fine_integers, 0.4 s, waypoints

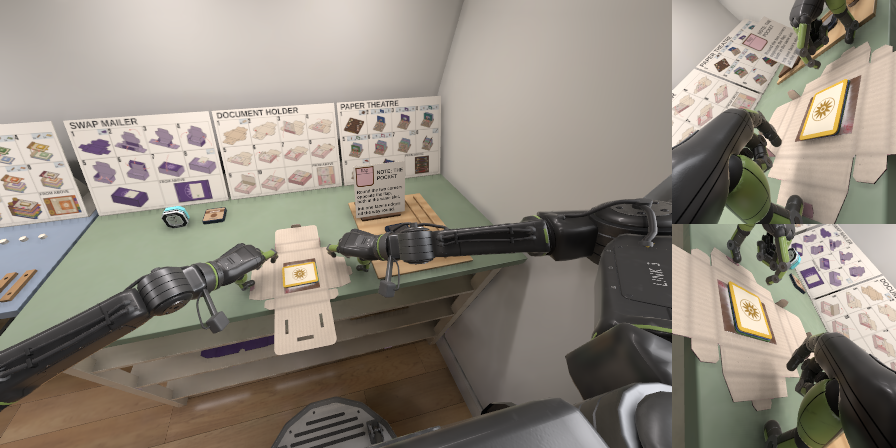R 454 -121 816, 29 11 -95, 56 79 26, 40, tips 14 9 115, 15 85 116, 6 44 75, -10 40 66, -21 39 59. L 465 98 821, 34 -20 -92, -53 77 -36, 39, tips 14 -10 115, 15 -84 116, 6 -44 74, -10 -40 66, -21 -39 60. Base. Head -12 44. Camera 100 -18 1315, 70 -15 -70, -21 -98 0
45399,-12096,81556,9031,27361,2901,4024,1429,885,11514,1488,8460,11640,608,4359,7465,-996,3981,6574,-2091,3927,5944,46461,9765,82092,-8812,26992,-4373,3919,1407,-984,11478,1541,-8431,11596,607,-4374,7409,-964,-4004,6580,-2099,-3901,5963,0,0,0,-2111,7687

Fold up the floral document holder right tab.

45368,-11332,81468,9040,27371,2942,4106,1629,785,11514,1481,8474,11604,608,4362,7520,-1006,3976,6573,-2054,3933,5956,46466,9819,81616,-8816,27003,-4401,4379,1505,-588,11462,1540,-8460,11653,605,-4374,7418,-977,-3945,6616,-2164,-3900,5976,-13,10,1,-2102,7685
